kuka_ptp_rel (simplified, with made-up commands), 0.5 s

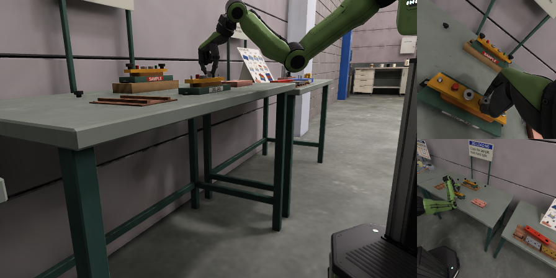R joints 37 31 91 -104 44, 575 -440 935, -1 0 -100, 53 -85 -1, 7, tips 15 31 124, 15 62 125, 7 45 63, -10 42 56. Torso joints 648. Base. Camera 1004 548 944, -38 -89 -24, -92 40 -2

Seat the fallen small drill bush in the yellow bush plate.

PTP_REL {A1 0.03, A2 -0.15, A3 -0.35, A4 0.34, A5 0.02}
GRIP(0.0)
